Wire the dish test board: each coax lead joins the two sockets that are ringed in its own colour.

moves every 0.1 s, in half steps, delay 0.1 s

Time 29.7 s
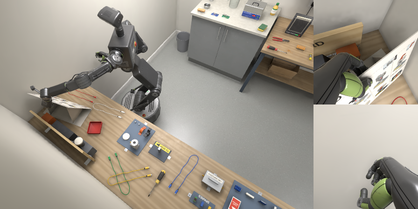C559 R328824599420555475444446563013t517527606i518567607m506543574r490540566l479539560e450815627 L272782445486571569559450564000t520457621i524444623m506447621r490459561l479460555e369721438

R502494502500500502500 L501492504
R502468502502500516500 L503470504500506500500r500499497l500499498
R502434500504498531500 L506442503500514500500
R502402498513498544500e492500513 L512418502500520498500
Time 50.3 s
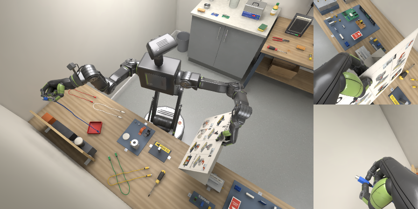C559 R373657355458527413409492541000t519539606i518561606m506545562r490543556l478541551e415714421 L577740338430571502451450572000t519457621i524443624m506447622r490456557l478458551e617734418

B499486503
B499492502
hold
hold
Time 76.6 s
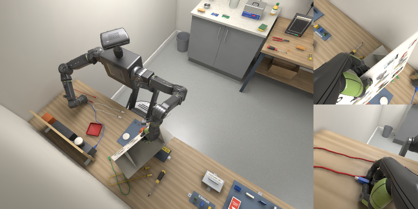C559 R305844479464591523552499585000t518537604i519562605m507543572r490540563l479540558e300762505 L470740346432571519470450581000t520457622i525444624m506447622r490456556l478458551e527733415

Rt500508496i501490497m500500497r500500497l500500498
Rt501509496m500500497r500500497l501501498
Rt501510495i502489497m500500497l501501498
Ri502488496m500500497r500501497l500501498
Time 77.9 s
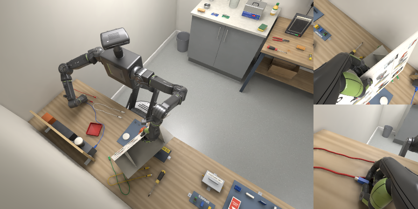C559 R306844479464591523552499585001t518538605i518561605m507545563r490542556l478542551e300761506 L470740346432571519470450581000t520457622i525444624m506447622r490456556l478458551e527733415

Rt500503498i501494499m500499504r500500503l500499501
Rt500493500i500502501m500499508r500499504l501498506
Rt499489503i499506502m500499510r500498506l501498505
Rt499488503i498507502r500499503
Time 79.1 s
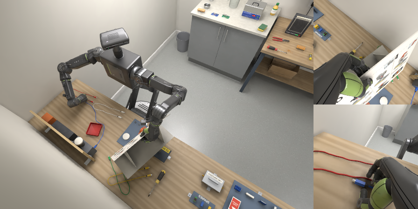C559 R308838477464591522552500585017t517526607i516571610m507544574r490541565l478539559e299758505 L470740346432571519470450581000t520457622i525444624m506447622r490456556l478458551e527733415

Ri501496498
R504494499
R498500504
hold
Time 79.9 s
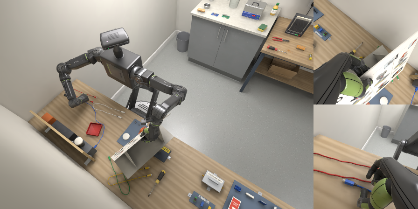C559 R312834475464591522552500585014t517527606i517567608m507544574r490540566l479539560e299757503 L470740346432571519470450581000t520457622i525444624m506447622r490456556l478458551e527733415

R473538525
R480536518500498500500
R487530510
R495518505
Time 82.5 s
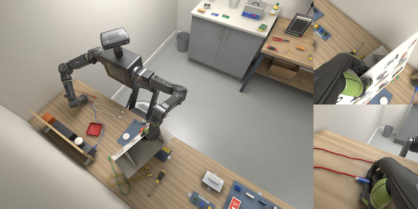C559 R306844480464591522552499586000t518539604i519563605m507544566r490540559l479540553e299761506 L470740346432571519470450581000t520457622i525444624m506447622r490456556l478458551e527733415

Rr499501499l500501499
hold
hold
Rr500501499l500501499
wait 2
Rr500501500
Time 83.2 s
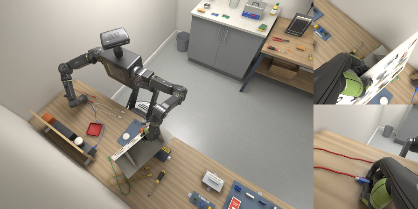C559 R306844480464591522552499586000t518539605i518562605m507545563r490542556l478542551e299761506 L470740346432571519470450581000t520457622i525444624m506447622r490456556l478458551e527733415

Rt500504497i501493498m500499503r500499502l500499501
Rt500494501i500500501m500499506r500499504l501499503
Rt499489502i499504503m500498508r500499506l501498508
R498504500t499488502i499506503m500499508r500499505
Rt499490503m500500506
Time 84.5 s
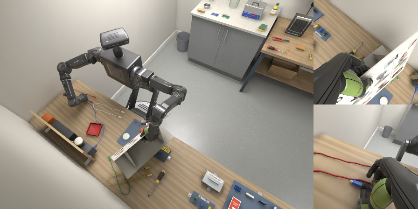C559 R312835476464591522552500586017t517526607i517571609m507543574r490540567l479539560e299758504 L470740346432571519470450581000t520457622i525444624m506447622r490456556l478458551e527733415

R506494497e501490490
Re500496498
hold
hold
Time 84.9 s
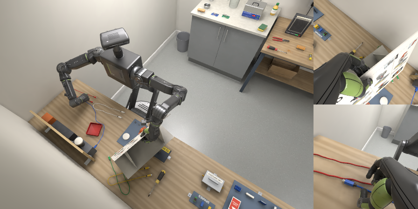C559 R314833475464591522552500586014t517526607i517567608m507543574r490540566l479539560e299757503 L470740346432571519470450581000t520457622i525444624m506447622r490456556l478458551e527733415

R486512514
R473526525
R468536526
R473538523
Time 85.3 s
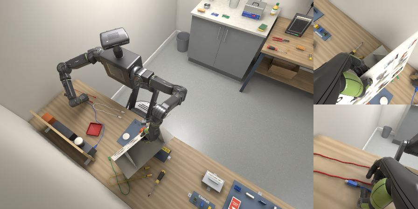C559 R311836477464591522552500586014t517526607i517567608m507543574r490540566l479539560e299758505 L470740346432571519470450581000t520457622i525444624m506447622r490456556l478458551e527733415

R480536516
R489530511
R493516505
hold
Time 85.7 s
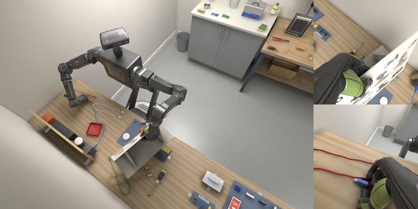C559 R307843480464591523552499586014t517527607i518567607m507543574r490540566l479539560e299761506 L470740346432571519470450581000t520457622i525444624m506447622r490456556l478458551e527733415

Rt500503500i499501501
hold
hold
Rt500503500i500501502
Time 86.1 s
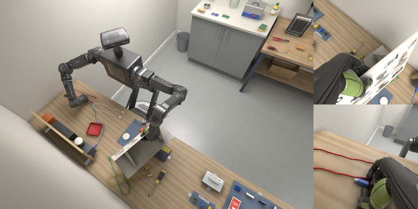C559 R306844480464591522552500586012t517529606i517568606m507543574r490540566l479539560e299761506 L470740346432571519470450581000t520457622i525444624m506447622r490456556l478458551e527733415

Ri500501502
hold
Rt500502500
R497506506
hold
Rt500499499i500500501
Rt500503498i500495500m500500498r500500498l500500498
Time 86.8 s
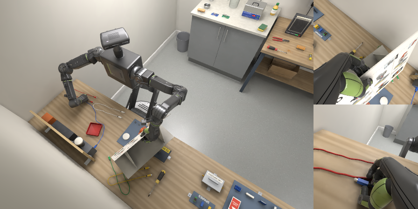C559 R307844480464591522552500586008t518532606i518568606m507543574r490540566l479539560e299761506 L470740346432571519470450581000t520457622i525444624m506447622r490456556l478458551e527733415

Rt500509496i501490498m500500497r500500497
Rt501513494i502487496m500500497r500500497l501500497
Rt501511496i502489497m500500497r500500497
Rt501510496m500500497r500500497l501501498
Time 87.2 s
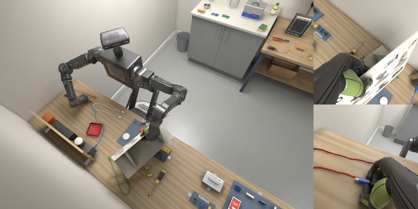C559 R306844481464591522552500586001t518537604i518562604m507543572r490540564l479539557e299761507 L470740346432571519470450581000t520457622i525444624m506447622r490456556l478458551e527733415

Rm500500497r500500497l501501498
Rt501510494i502489496m500500497r500500497l500500498
Rt501511494i502488496m500500497r500500497l500500498
Rm500500497l500500498
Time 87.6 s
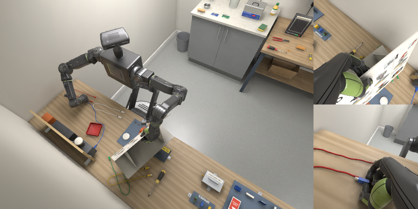C559 R306844481464591522552500586000t519538604i519562605m507543568r490540560l479540555e299761506 L470740346432571519470450581000t520457622i525444624m506447622r490456556l478458551e527733415

Rm500500497r500501498l500501498
Ri501487495r500501498l500501498
Rt501512493m500501498
hold
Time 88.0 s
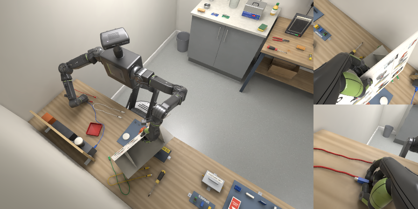C559 R307844480464591522552500586000t519538605i520562606m507544564r490541558l479541552e299761506 L470740346432571519470450581000t520457622i525444624m506447622r490456556l478458551e527733415

R498504502m500501499r499501499l500501499
hold
hold
Rr500502499
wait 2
Rt500510494i501489495m500500501r500500501l500499501
Rt499502498i500495499m500499505r500498504l501498504
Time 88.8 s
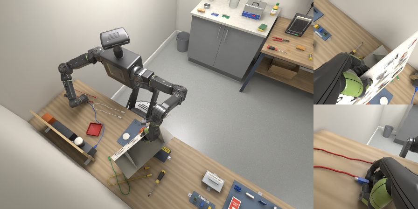C559 R307844481464591522552500586000t519538605i519562606m507545563r490543556l478542551e299761506 L470740346432571519470450581000t520457622i525444624m506447622r490456556l478458551e527733415

Rt499493501i499503501m500499509r500498507l501498506
Rt499489503i499506502m499501507r500498508
Rt499488504m499500506
Rt499491502i498507504r500499503l500500502
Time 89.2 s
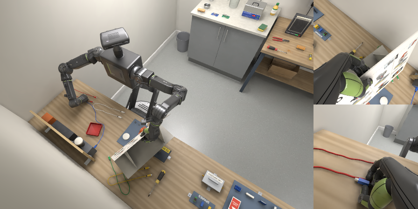C559 R306844480464591522552500586007t518532605i518563605m506544571r490541564l479540556e299761506 L470740346432571519470450581000t520457622i525444624m506447622r490456556l478458551e527733415

Rt498492501m500500502r500500502
R499504504i498507504m500500501l500500502 Lt500455463i494519490
R506488501i498507504
R515462496t498497501i498508504
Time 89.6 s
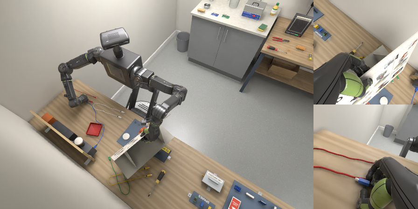C559 R306843480464591522552500586015t517524606i518565606m506544574r490540566l478540558e299761506 L470740346432571519470450581000t520457622i527444624m506447622r490456556l478458551e527733415

R528446487t500502500i499504502l500499501
R541448477t500503500i500498499e501478480
R541466477t501504500i501496498
R522486489i501496498
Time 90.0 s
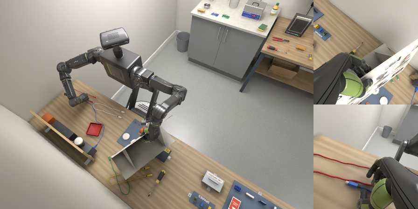C559 R313834476464591522552500586017t517525607i517570609m506544574r490540566l478539560e299758505 L470740346432571519470450581000t519458622i528445623m506447622r490456556l478458551e527733415

Rl501500500
R498500504
hold
hold
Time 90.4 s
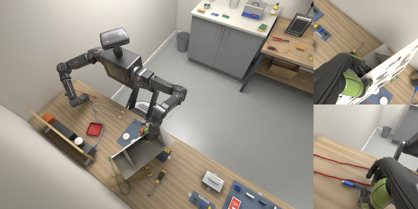C559 R315833475464591522552500586013t517527607i517567608m506544574r490540566l479539560e299757503 L470740346432571519470450581000t519458622i528445623m506447622r490456556l478458551e527733415

R486512512 Lt500454462i491519490
R471526523500498500500
R466536526500496500500
R471538523
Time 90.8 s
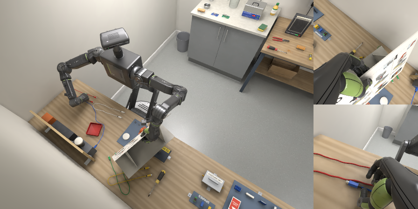C559 R311837478464590522551499586013t517527607i517567608m506544574r490540566l479539560e299758505 L470740346432571519470450581000t518457621i524443624m505447622r490456556l478458551e527733415

R478536515498498500500
R487530510
R493516505
hold
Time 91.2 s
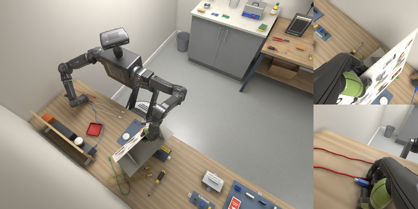C559 R307844480463591521550500587013t518527606i518567607m506544574r490540566l479539560e299761507 L470740346432571519470450581000t518457621i523443624m505447622r490456556l478458551e527733415

Rt500503500i500496500
hold
Ri500496501
Rt499502501i500496501
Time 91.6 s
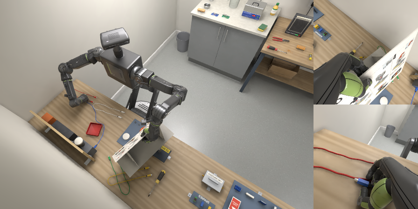C559 R306844480463591521550500587010t518529606i518565607m506544574r490540566l479539560e299761507 L470740346432571519470450581000t518457621i523443624m505447622r490456556l478458551e527733415

Rt499502501i500496501
Rt500503501i500501501
Rt500503500
Rt500503500
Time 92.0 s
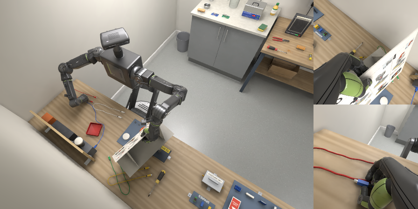C559 R306844480463591521550501587007t518532606i518563608m506544574r490540566l479539560e299761507 L470740346432571519470450581000t518457621i523443624m505447622r490456556l478458551e527733415

Rt499501500i499500500
Rt500503498i501494498m500500499r500500499l500500499
Rt500509495i502489495m500500497r500500497l500500497
Rt501513493i503486493l501500497
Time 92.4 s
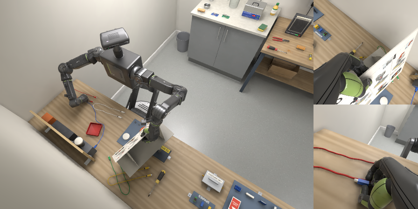C559 R306844481463591521550500587003t518534605i518561607m506544573r490540566l479539559e299761507 L470740346432571519470450581000t518457621i523443624m505447622r490456556l478458551e527733415

Rt501512495m500500497r500500497
Rt501512495i502487494m500500497r500500497l501501497
Rm500500497r500500497
Rm500500497r500500497l500500498
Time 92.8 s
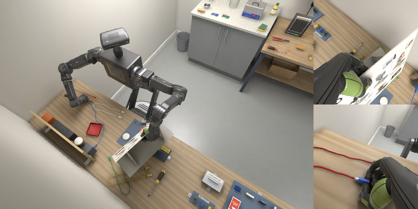C559 R307844480463591521550500587000t519537604i520560607m506544569r490540562l479540555e299761507 L470740346432571519470450581000t518457621i523443624m505447622r490456556l478458551e527733415

Rt500512495i501486493m500500497r500500497l500500498
R499488504i501486492m501500497l500500498
R500460502t500512494i498486492m501500497r500501497l500501498
R501438496t501509496i493492496m500500497
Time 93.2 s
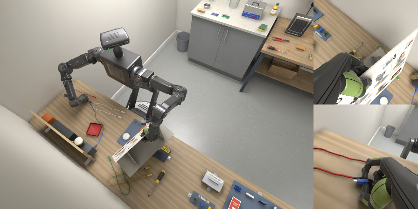C559 R307842481463591521550500587000t517537605i528557607m506544565r490540559l479540553e299761507 L470740346432571519470450581000t518457621i523443624m505447622r490456556l478458551e527733415

R502430488t502504498i492497499m500501498l500501499e492458499
R502446488i494496498r499501499l500501499e495460491
R499472494i499493496m500501499
Rr499501499
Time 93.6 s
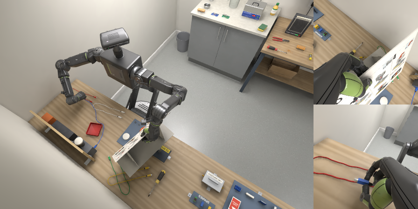C559 R307830478463591521550500587001t517536606i519559608m507545563r490542557l478541551e297753508 L470740346432571519470450581000t518457621i523443624m505447622r490456556l478458551e527733415

hold
hold
hold
R521482480500516500500t501508496i501492495m500500501r500501500
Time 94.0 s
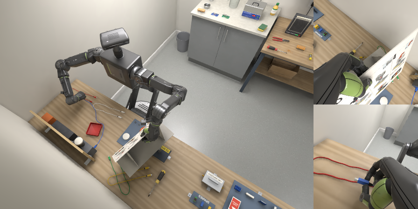C559 R306830478463591521550500587001t517536606i518559608m507545562r490542556l478541551e297753507 L470740346432571519470450581000t518457621i523443624m505447622r490456556l478458551e527733415

R541462459500532500500t502513493i503487492l500500501e509480457
R554448442500542502500t502515492i503486491e513472447
R561444435500548502500t502517491i503484490e514478451
R563442433500552500500
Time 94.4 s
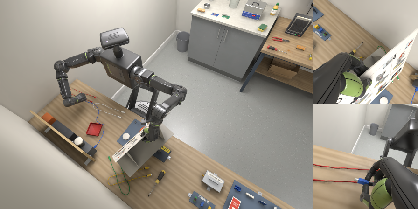C559 R316822469469590529569500572000t516537605i519558607m506545563r490543556l478541552e299749500 L470740346432571519470450581000t518457621i523443624m505447622r490456556l478458551e527733415

R556440437498558502500t503519489i503481488l500500499
R541444445495566505500t504522486i503479485
R522448454495574507500t506524483i504477482e495478509
R501454464495578509500t506525482e488476529
